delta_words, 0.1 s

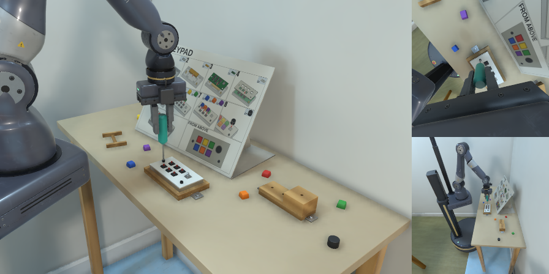R -103 382 856, -1 100 -1, 91 1 41, 24. Camera 1308, 1 43 90, 100 -1 0

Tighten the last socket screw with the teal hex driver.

R down 2 cw 28 close 23
